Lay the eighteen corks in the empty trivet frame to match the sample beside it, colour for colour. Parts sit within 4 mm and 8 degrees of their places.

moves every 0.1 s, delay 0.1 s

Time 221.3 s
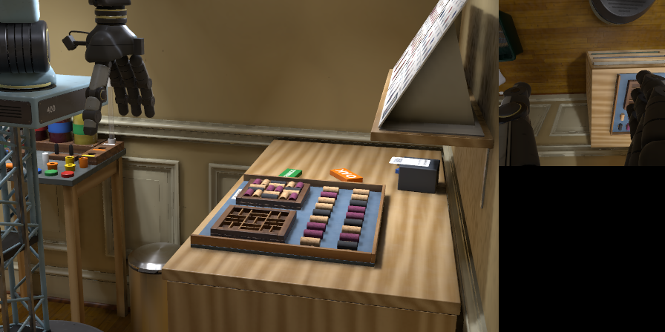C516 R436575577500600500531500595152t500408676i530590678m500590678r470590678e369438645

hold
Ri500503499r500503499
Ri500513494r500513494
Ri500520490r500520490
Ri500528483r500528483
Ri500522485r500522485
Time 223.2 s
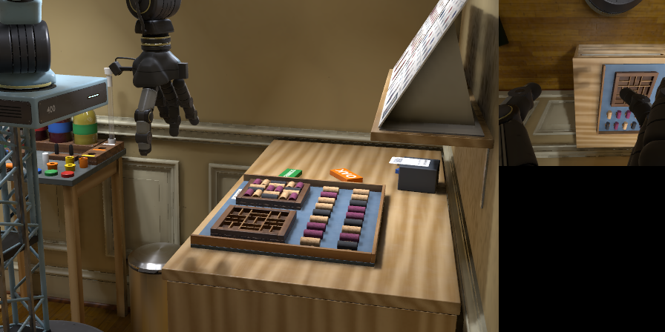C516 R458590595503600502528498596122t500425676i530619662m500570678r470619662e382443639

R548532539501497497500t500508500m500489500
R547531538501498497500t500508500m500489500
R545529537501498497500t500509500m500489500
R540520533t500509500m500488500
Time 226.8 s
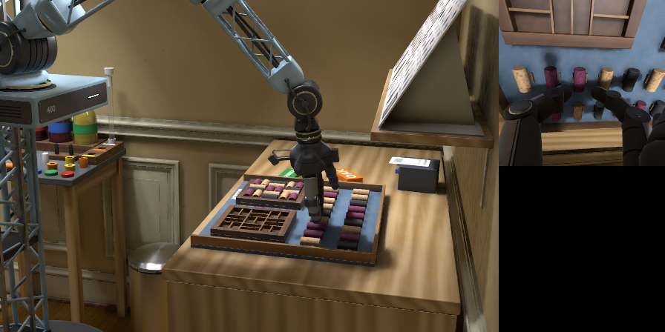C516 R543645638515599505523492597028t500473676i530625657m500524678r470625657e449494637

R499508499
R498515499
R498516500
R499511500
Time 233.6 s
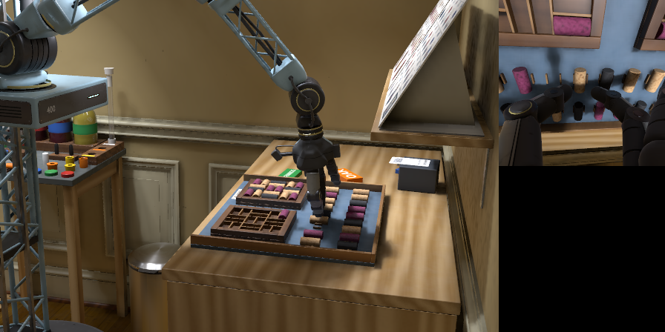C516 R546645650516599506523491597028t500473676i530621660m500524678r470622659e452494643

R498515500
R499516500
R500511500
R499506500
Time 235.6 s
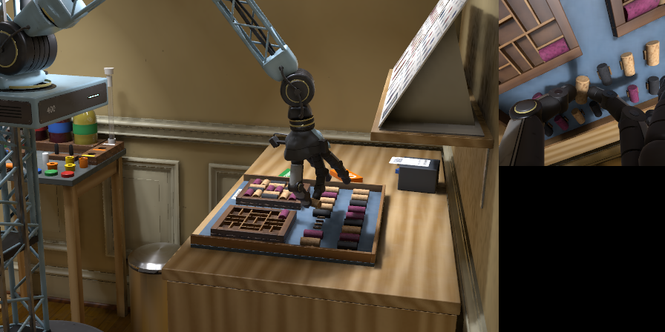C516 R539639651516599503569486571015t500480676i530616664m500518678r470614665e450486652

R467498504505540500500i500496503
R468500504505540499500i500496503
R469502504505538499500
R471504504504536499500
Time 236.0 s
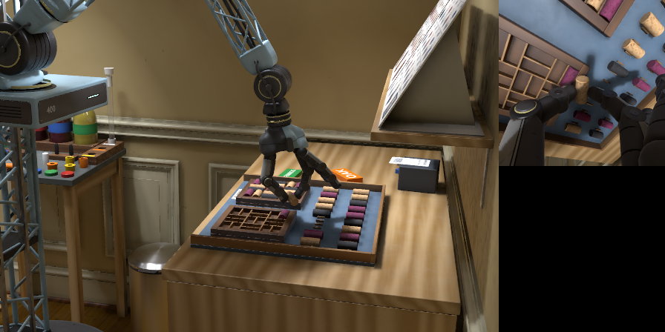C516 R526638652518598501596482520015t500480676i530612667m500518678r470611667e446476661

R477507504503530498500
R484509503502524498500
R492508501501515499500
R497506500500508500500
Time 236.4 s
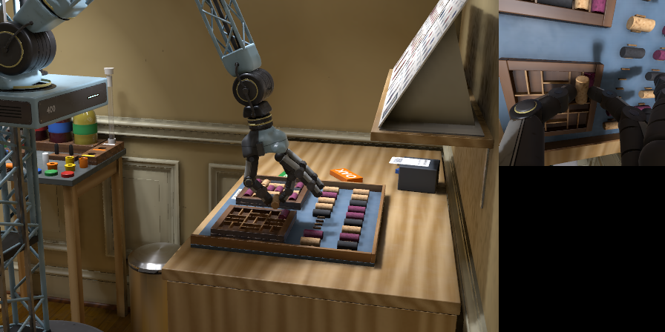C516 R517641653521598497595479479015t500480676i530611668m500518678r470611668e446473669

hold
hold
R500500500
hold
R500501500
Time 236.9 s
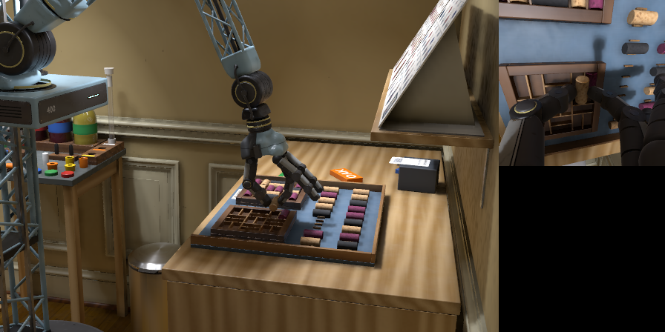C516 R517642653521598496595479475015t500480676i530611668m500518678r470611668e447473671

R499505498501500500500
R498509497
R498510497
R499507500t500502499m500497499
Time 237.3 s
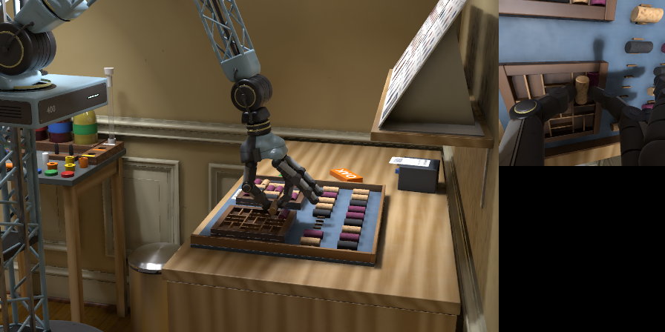C516 R517645652521598497595479475015t500480676i530611668m500518678r470611668e447475669

R500504500t500501500m500499500
R500501498t500499500m500501500
hold
Rt500499500m500501500
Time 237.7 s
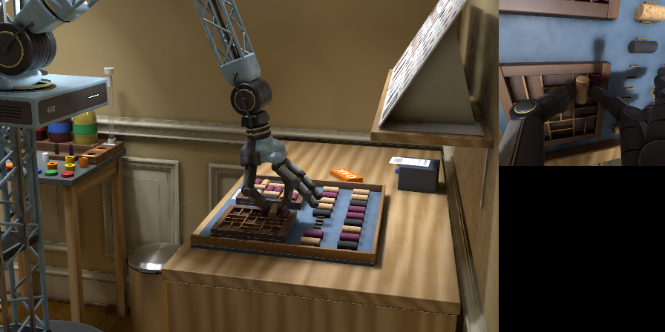C516 R517646652521598497595479475017t500480676i530611668m500520678r470611668e448476668

Rt500498500m500501500
Rt500498500m500502500
Rt500497500i500504497r500504497
Ri500509494r500509494
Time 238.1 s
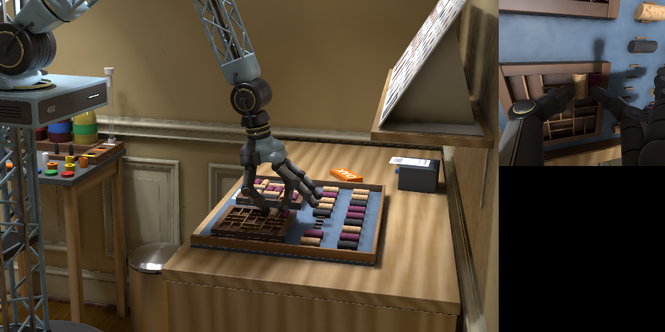C516 R516646652521598497595479475021t500477676i530611667m500521678r470611667e448476668

Ri500510492m500501500r500511492
R500496500t500497500i500509493m500503500r500509493
R502490501500498500500i500506495
R508483502499487501500i500504497r500503497
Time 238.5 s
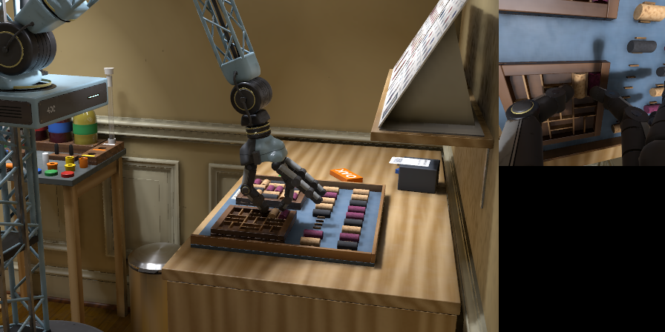C516 R517645652521598497595479475024t500475676i530622659m500523678r470622659e448476668

R514481504498474502500r500502498
R523485505496465503500
R530490508496461503500i500501499
R533496510496460502500e509515487
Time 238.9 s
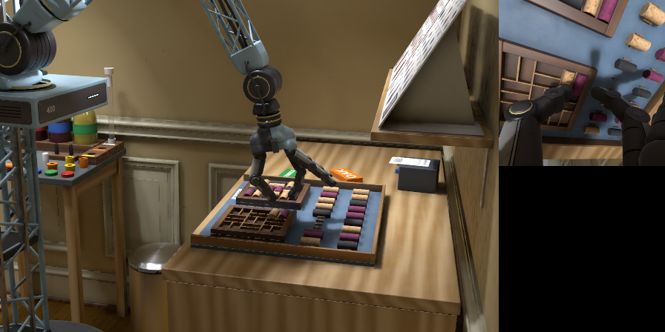C516 R524639654518598500597482514027t500474676i530624658m500524678r470624657e446474665

R533499510495460501500e510517488
R533500510495460500500e511519487
R533501510495461499500e511521485
R531505508495463499500
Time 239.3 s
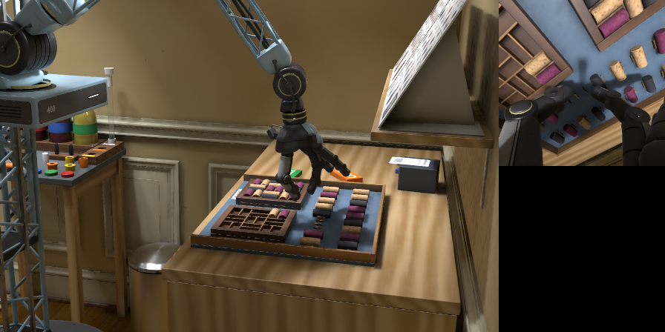C516 R537638659515599503573487567027t500474676i530625657m500524678r470624657e450481660

R527509508496465498500
R519513506497470498500
R511514503498476498500
R505511502499485498500
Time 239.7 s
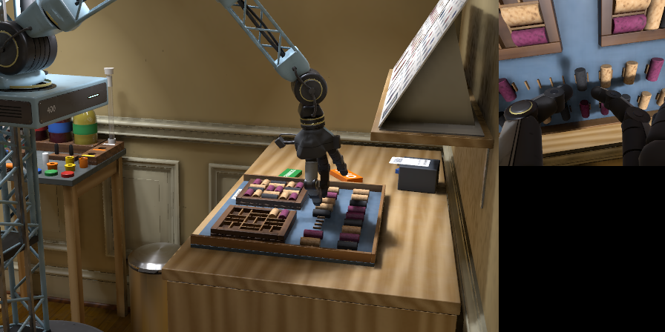C516 R547642662515599505534491594027t500474676i530625657m500524678r470624657e454490654

R502507501499492498500
hold
hold
R500500500500500500500
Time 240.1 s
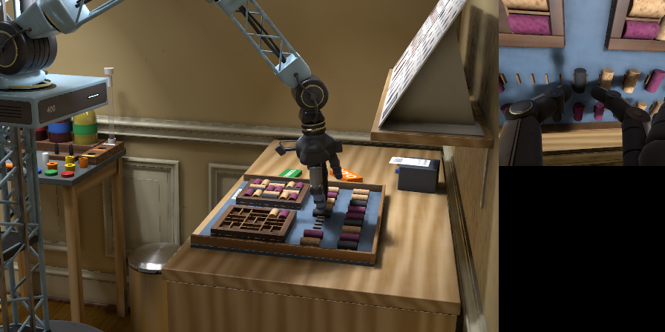C516 R548645662516599505523491597027t500474676i530625657m500524678r470624657e455494651

hold
R500501500
R499507500
R499514500
R499516500
R500511499
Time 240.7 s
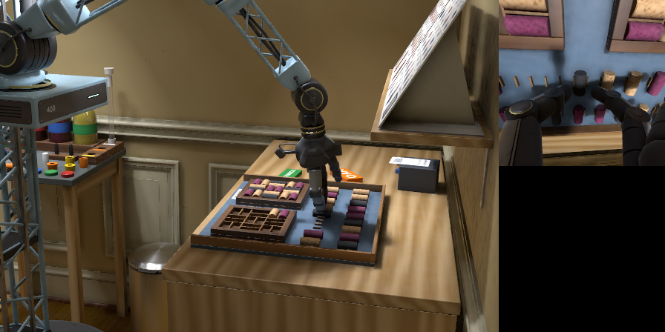C516 R548648662516599505523491597027t500474676i530625657m500524678r470624657e456496651

R500506499
R500503500t500502500m500498500
R499502501t500505500m500495500
R499501500m500495500
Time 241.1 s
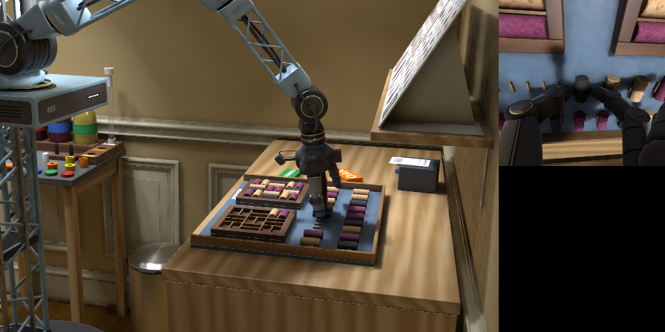C516 R548652662516599505523491597026t500474676i530625657m500524678r470624657e458498651

Rt500505500m500495500
Rt500501500m500499500
Rt500503499i500497502m500495498r500497503
R500500501i500495504r500493506
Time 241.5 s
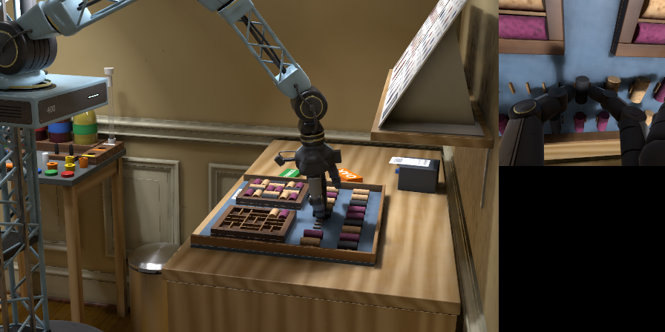C516 R548652662516599505523491597017t500479676i530624657m500519678r470624657e458498651

Rt500503499i500493506
Ri500493506
R499493499501501500500i500492506r500495504
R498481498502500501500i500495503r500495504
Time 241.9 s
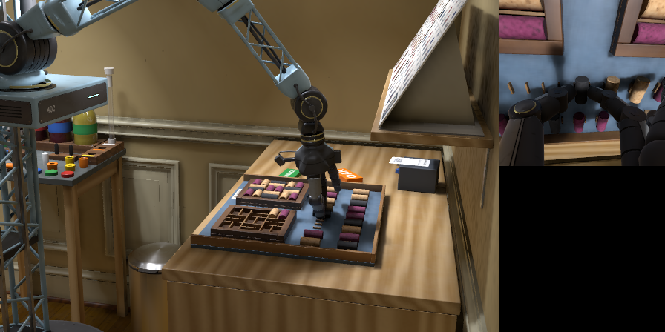C516 R548652662516599505523491597016t500479676i530618663m500518677r470618663e458498651

R489470492504500502500i500497502
R475467483507500503500i500498502r500498501
R462473473509500503500
R452487467510500504500
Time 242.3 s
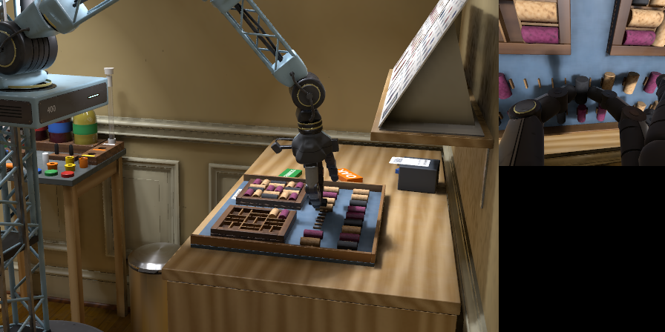C516 R543642659513599510523487596016t500479676i530613666m500518677r470613666e451491644

R450499467511500505500i500501499r500498501
R452505468510501504500
R462508474508501503500
R477511485506500503500i500499500
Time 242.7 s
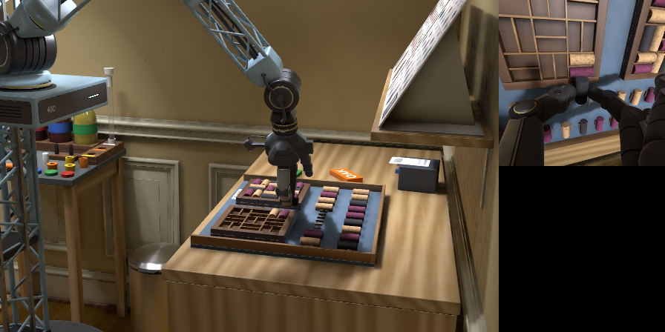C516 R524639646509597523525475594016t500479676i530612667m500518677r470611667e436488624

R491510495
R498506499
hold
hold
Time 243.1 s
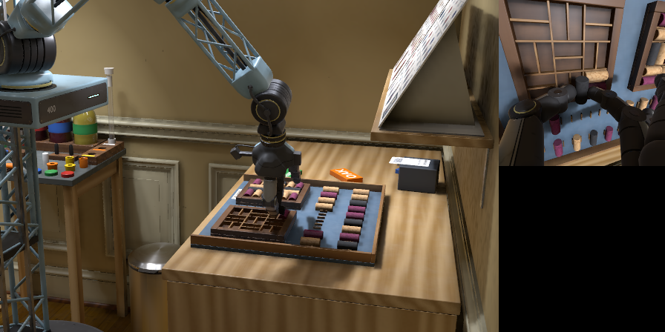C516 R518643642506596529526471592016t500479676i530611667m500518677r470611667e433492617

hold
R501504500501501501500
R501508500
R500512499
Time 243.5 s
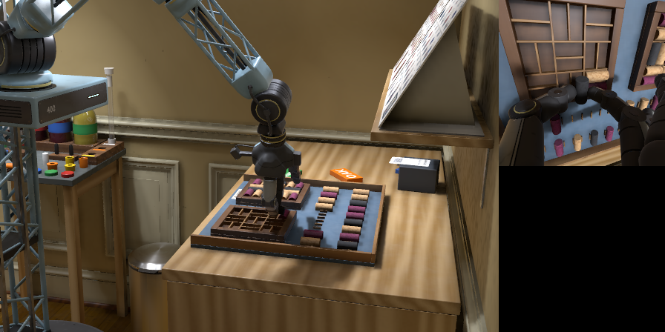C516 R518643642506595529527470592016t500479676i530611667m500518677r470611667e434493617

R499512500i500499501m500498500
R501507500t500501500i500499500m500499500
R503502500t500499500i500500499m500501500
R502500500i500501500
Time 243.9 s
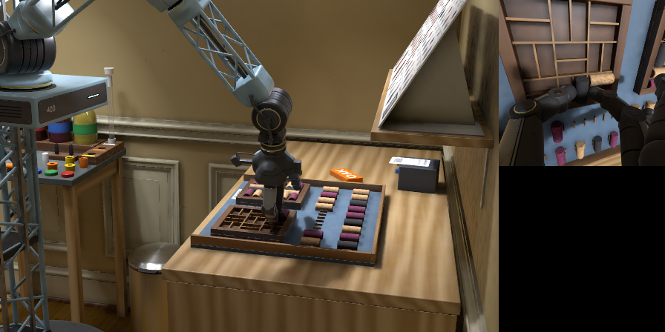C516 R518647642505595529527470592016t500479676i530610668m500519678r470611667e435495616

Rt500498500
Rm500501500
hold
Rt500498500i500505496m500502500r500506496
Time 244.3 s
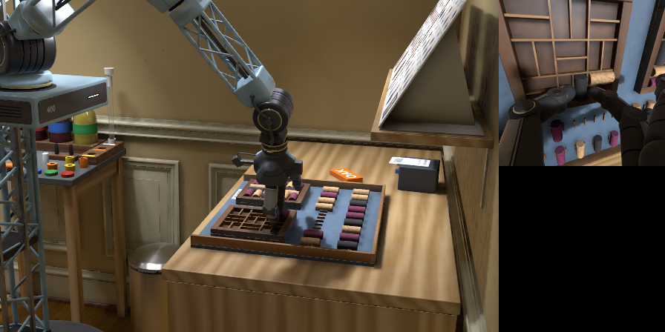C516 R519647642505595529527470592019t500477676i530612667m500520678r470611667e435496616

Ri500509493r500510493
R501498500i500510492m500502500r500511492
R505487499498500499500t500497500i500508494m500504500r500508494
R514477497497500499500i500505496r500504496
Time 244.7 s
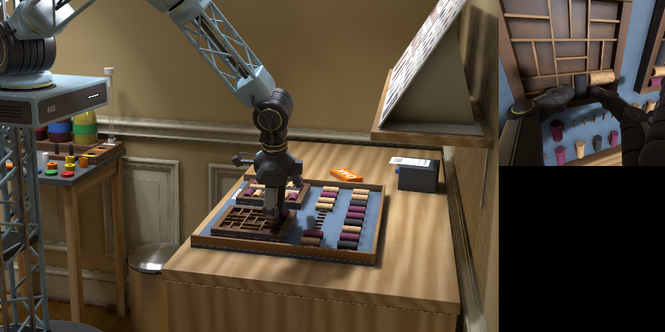C516 R519647642506595529527470592022t500476676i530619662m500521678r470620661e435496616

R535477494494499497500r500502498
R555486490491499496500i500501499r500503497
R567495487490499495500
R568499487490500494500
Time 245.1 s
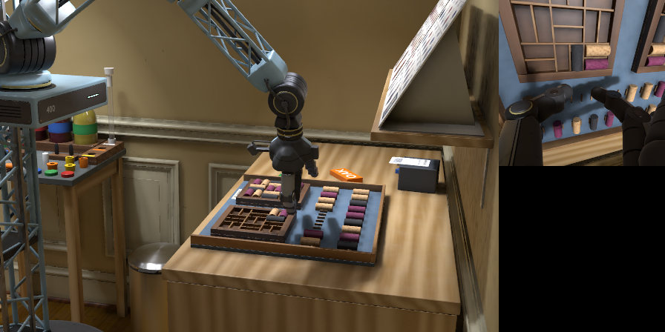C516 R532639639509597522525477594028t500474676i530624658m500524678r470621660e439493623

R564505487490500494500r500504496
R556511489490500494500i500502498r500504496
R536516493492500495500
R516515496r500503497
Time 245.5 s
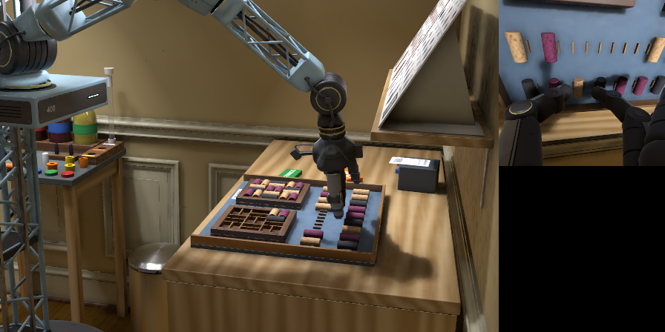C516 R558641634516598509523487596028t500473676i530623659m500525678r470622660e453505633

R504509497
R501504499
R500501500499500499500
hold
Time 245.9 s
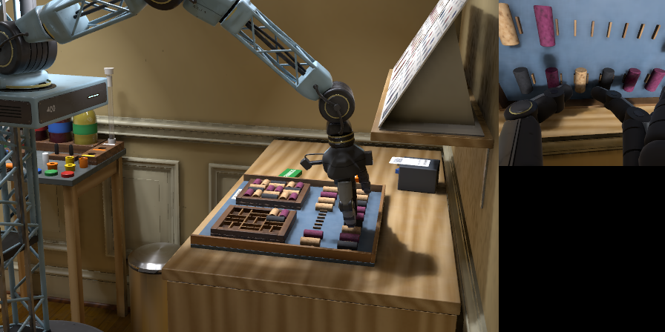C516 R563645633518598506523490597028t500473676i530623659m500525678r470621660e456509635

Rr500503497
R500502500
R500508500
R500515501r500503497
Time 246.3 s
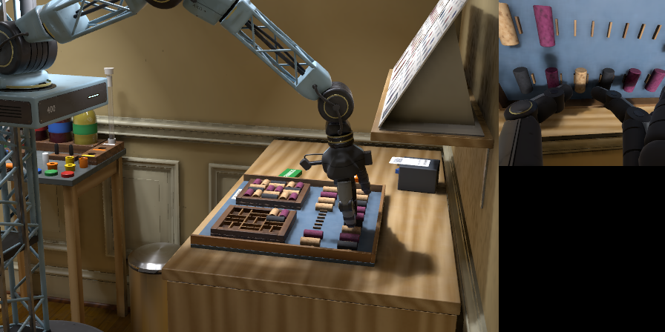C516 R563645633519598505523491597028t500473676i530623659m500525678r470620661e456508636

R500515500
R500511500
R499506500r500503497
R499504500t500502500i500502498m500499500r500506495
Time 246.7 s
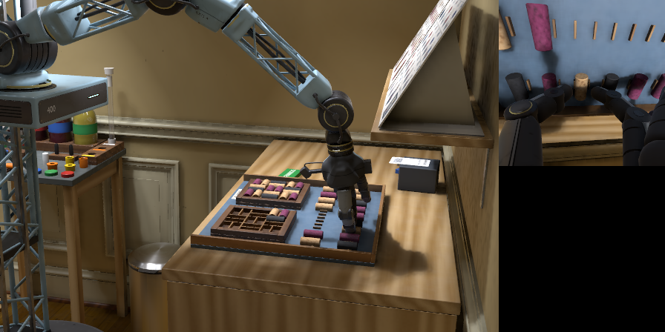C516 R563651633519598505523491597028t500473676i530623659m500525678r470619662e457512636

R500502500t500505500m500496500
hold
Rt500505500m500496500
Rt500505500m500496500
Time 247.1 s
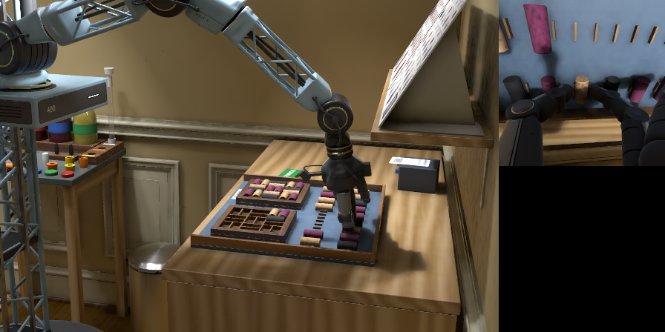C516 R563652633519598505523491597022t500477676i530622660m500522678r470623658e457513636

Rm500496500
Rt500501500m500500501
R500498500t500502499i500501499m500497499r500499501
R499489500i500498501m500496498r500496503
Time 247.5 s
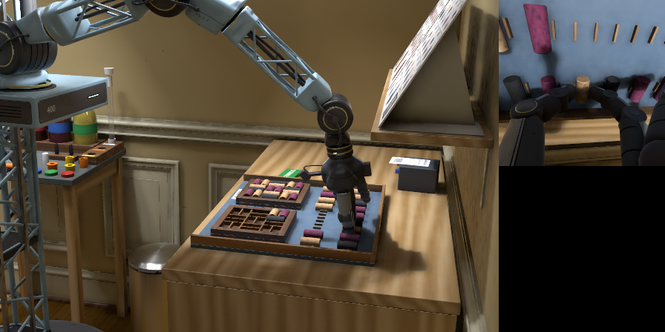C516 R563652633519598505523491597016t500480676i530622660m500520678r470624658e457512636

R494478500501500501500t500503499i500497502m500494498r500495504
R480469501503500502500t500503499i500498502r500495504
R464468503504500504500m500496499r500493505
R450478504505501504500i500502498r500493505
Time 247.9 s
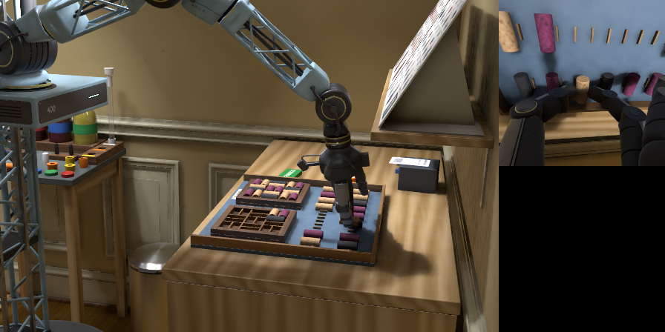C516 R559644634518598506523489597015t500480676i530615665m500519678r470619662e454506634

R441491505506501505500r500494504
R437500504506500505500
R438502504506500505500
R444504505505500504500r500498501
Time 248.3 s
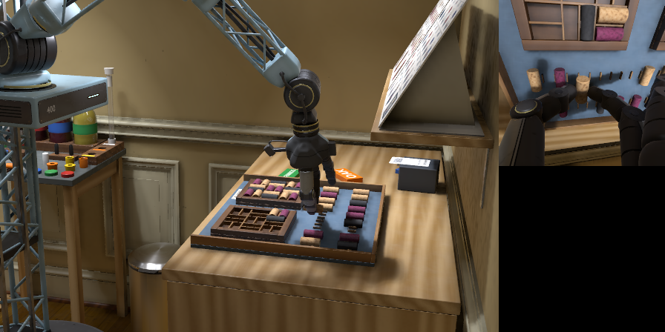C516 R537639635513598513524484596015t500480676i530612667m500519678r470612666e442492628

R452508504505500504500
R470510503
R485511501502500502500
R496507501501500502500
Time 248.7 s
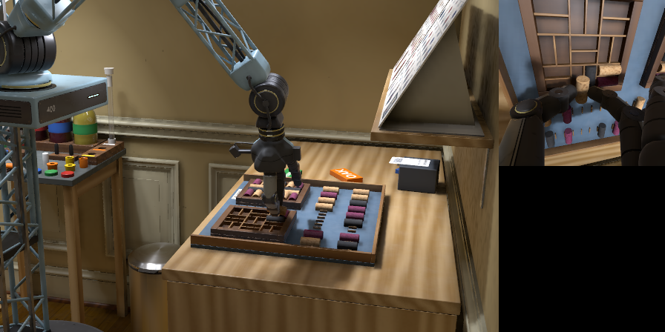C516 R517641636509598519525479595015t500480676i530611668m500519678r470610668e433487622

hold
hold
hold
R501504499
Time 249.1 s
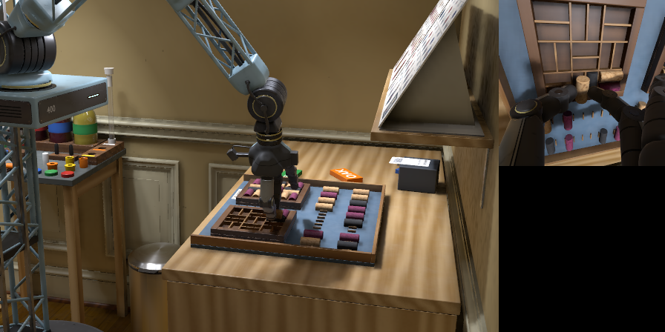C516 R516643636507598520526479594015t500480676i530611668m500519678r470610668e433488621

R502508498500499500500
R502509499
R501508500i500504497m500497499
R501505500t500501500i500502499m500499500
